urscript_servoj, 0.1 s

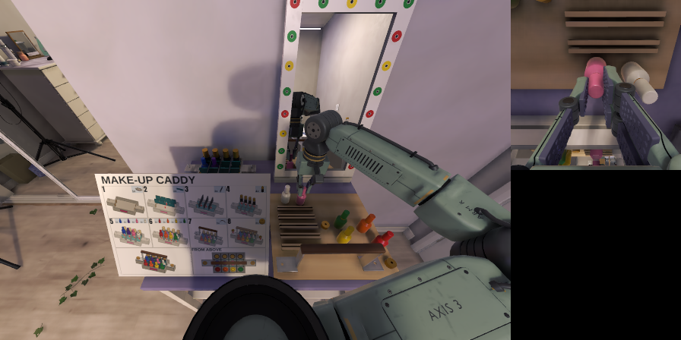R joints 82 100 -82 115 103 -93 35, 626 -169 89, 0 0 -100, 0 100 0, 16. Torso joints 601. Base. Camera 238 0 554, 72 0 -70, 1 -100 0
servoj([1.4269, 1.7454, -1.4232, 2.0157, 1.7891, -1.6259, 0.6077])
rq_move(221)
set_torso([0.601])
set_base([0.000, 0.000, 0.0000])

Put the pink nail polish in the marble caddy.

servoj([1.4253, 1.7663, -1.3823, 1.9986, 1.8249, -1.6560, 0.6030])
rq_move(232)
